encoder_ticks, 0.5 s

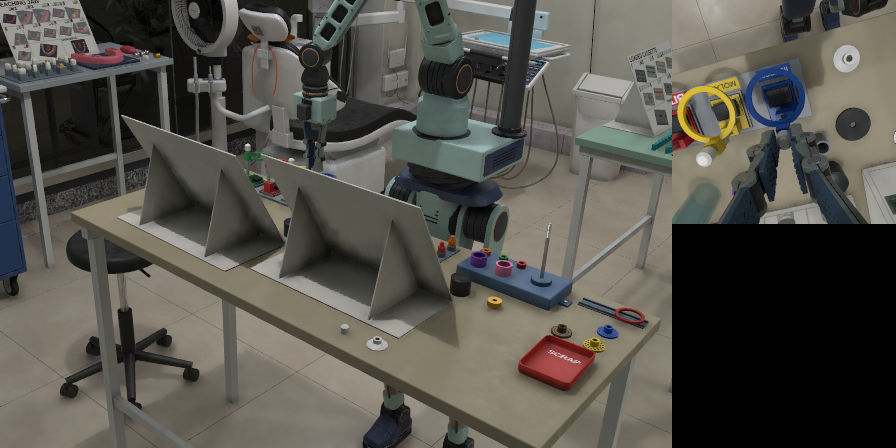R joints 0 21 -47 135 28 33 -70, 267 -224 1000, -1 0 -100, 1 100 0, 15. Torso joints 455. Base. Camera 1661 1005 1676, -70 -58 -41, -65 76 3
2053,2290,1511,3589,2372,2429,1255,15,455,0,0,2048

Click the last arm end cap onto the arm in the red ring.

2050,2287,1507,3589,2368,2431,1258,27,455,0,0,2048
